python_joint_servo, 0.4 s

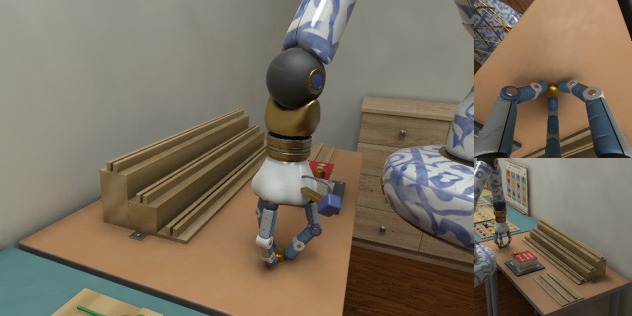R joints -28 39 15 117 -21 27 40, 369 269 15, 1 1 -100, 94 34 1, 21, tips 0 -19 146, 15 9 146, -16 9 146. Torso joints 499. Base. Camera 277 701 301, 34 -89 -31, -93 -37 5
arm.servo_j([-0.493, 0.678, 0.266, 2.036, -0.374, 0.465, 0.694])
arm.gripper.move(0.021)
arm.move_thumb(0.000, -0.019, 0.146)
arm.move_index(0.015, 0.009, 0.146)
arm.move_middle(-0.016, 0.009, 0.146)
torso.move(0.499)
base.move(0.000, 0.000, 0.000)

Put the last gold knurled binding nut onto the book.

arm.gripper.move(0.003)
arm.move_thumb(0.000, -0.006, 0.140)
arm.move_index(0.000, 0.000, 0.137)
arm.move_middle(0.000, 0.000, 0.137)
